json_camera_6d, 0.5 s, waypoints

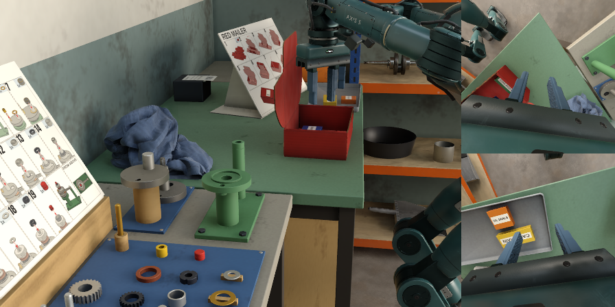R 362 -233 1853, 2 94 34, -21 33 -92, 62. L 205 -127 1270, 3 94 35, -91 18 -38, 37. Base. Camera 523, -3 -94 -34
{"right": {"position": [0.362, -0.233, 1.853], "rotation": [0.978, 0.048, -0.205, -0.209, 0.334, -0.919], "gripper": 0.062}, "left": {"position": [0.205, -0.127, 1.270], "rotation": [0.420, 0.304, -0.855, -0.907, 0.176, -0.383], "gripper": 0.037}, "base": [0.000, 0.000, 0.000]}

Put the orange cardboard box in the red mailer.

{"right": {"position": [0.403, -0.247, 1.933], "rotation": [0.981, 0.040, -0.192, -0.194, 0.340, -0.920], "gripper": 0.062}, "left": {"position": [0.205, -0.126, 1.270], "rotation": [0.420, 0.304, -0.855, -0.907, 0.175, -0.383], "gripper": 0.037}, "base": [0.000, 0.000, 0.000]}
